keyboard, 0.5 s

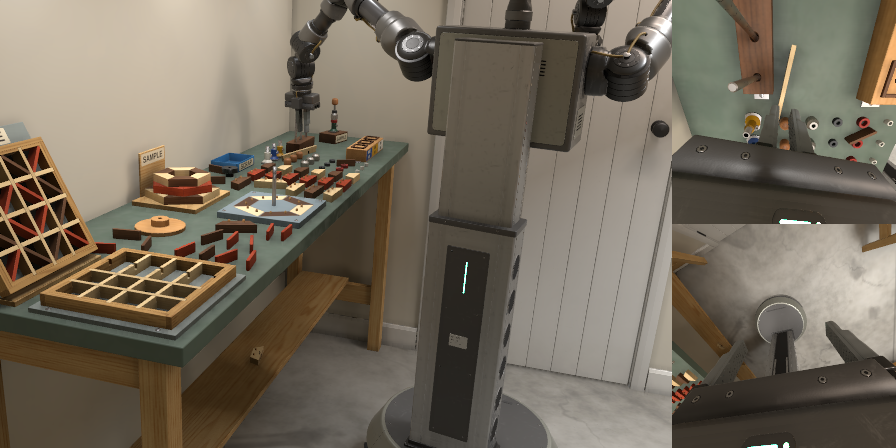R 697 202 1987, 0 100 0, 89 0 -45, 110. L -91 411 2332, 6 99 11, 88 0 -48, 15. Base. Camera 505, 1 30 95, 100 -5 0

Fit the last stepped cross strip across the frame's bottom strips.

L> f32
